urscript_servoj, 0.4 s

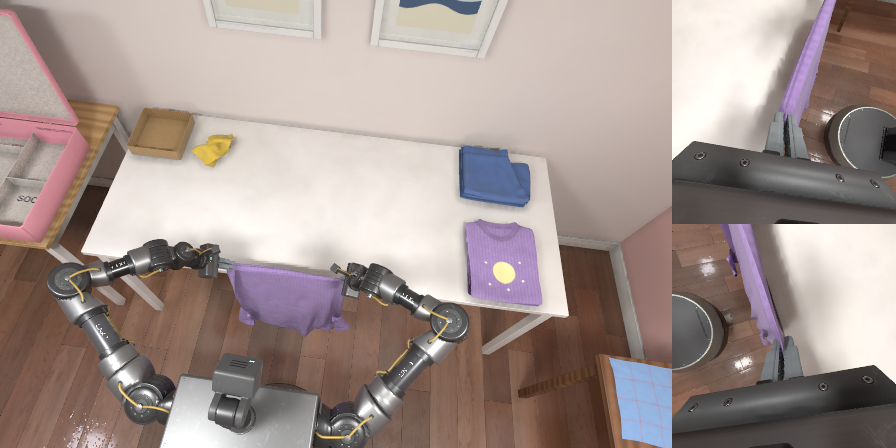R joints 115 43 -114 116 -52 2 -103, 545 -201 940, 30 33 -90, 95 -9 28, 4. L joints 115 50 -124 114 -29 10 -106, 546 201 939, 27 -60 -76, -96 -18 -20, 4. Torso joints 644. Base. Camera -8 -193 2344, 48 3 -88, 13 -99 4
servoj([2.0072, 0.7424, -1.9924, 2.0319, -0.9048, 0.0312, -1.7919]) # right
rq_move(246) # right
servoj([2.0131, 0.8797, -2.1645, 1.9961, -0.5143, 0.1757, -1.8503]) # left
rq_move(245) # left
set_torso([0.644])
set_base([0.000, 0.000, 0.0000])

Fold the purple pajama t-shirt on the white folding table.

servoj([1.9279, 0.6615, -2.0121, 1.8271, -0.8760, 0.0519, -1.9084]) # right
rq_move(243) # right
servoj([1.9454, 0.7712, -2.1847, 1.8223, -0.4870, 0.1802, -1.9117]) # left
rq_move(255) # left
